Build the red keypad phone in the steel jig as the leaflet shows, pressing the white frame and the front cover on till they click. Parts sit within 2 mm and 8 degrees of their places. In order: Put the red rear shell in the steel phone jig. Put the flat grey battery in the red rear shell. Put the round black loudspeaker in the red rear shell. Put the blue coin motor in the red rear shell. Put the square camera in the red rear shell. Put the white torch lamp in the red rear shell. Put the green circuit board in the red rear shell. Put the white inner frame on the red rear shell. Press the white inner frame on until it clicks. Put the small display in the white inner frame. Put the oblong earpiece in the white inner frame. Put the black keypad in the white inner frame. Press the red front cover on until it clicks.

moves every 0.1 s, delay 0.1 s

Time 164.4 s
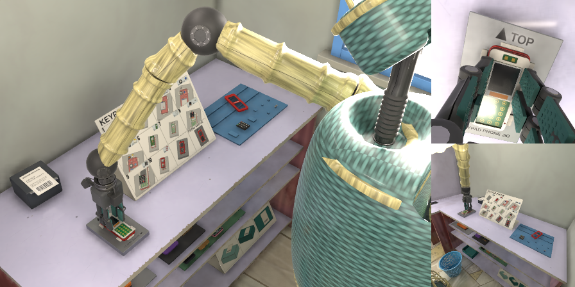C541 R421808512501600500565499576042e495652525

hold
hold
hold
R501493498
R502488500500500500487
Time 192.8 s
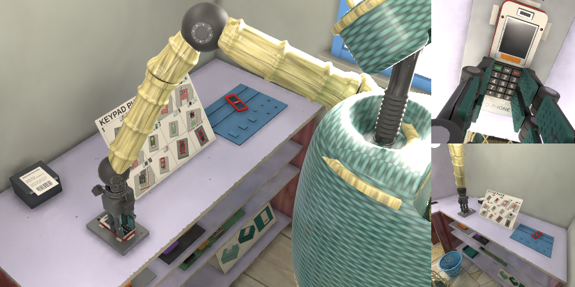C541 R430807504501600500565500576042e495646518

hold
hold
hold
R501494498
R502488499500500500522
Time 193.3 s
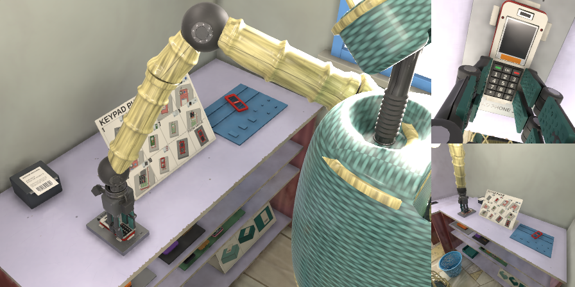C541 R431807504501600500565500576038e496645518

R505488504
R510493510500501500500e505500516
R515498517e505502520
R518500523500502500500e506502522
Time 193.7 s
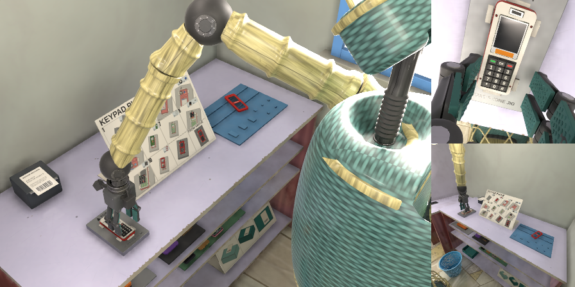C541 R433803507500600500565500576060e499641522

R522500528e508500524
R526500531500502500500e510500527
R530500536501502500500e512499530
R533501540501503500500e514500532
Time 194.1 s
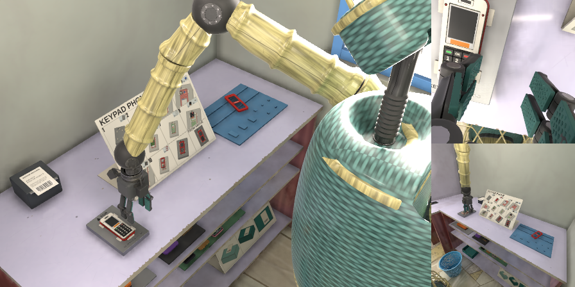C541 R443803520500600500567500574060e504637531

R534501541500503500500e515501534
R533501541500503500500e516501534
R533500542
R533501541500502499500
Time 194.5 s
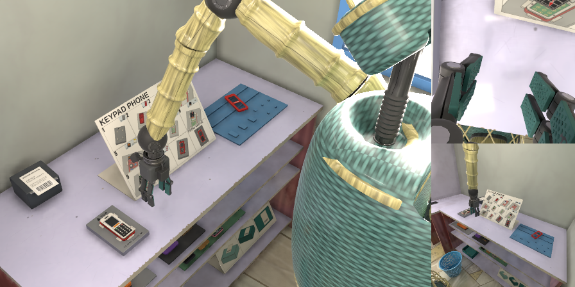C541 R458803538500600500571500571060e512634543

R534501541500503499500
R534501541501503500500
R534500541501503500500
R533500541500503500500e525506537
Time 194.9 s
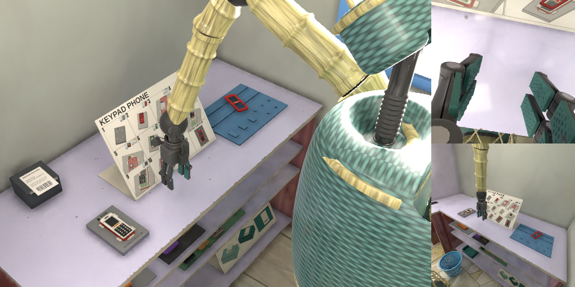C541 R473803557500600500573500568060e522632555

R533500541500503499500e527507539
R533501542501502499500e527507536
R533500541501502500500
R533500541501503500500
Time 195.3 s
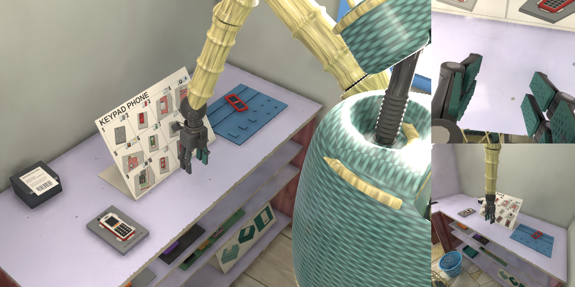C541 R487803575500600500576500565060e535631569

R532500541500503500500
R531501541500503499500
R531501542501503499500
R529500543501502500500e536512531
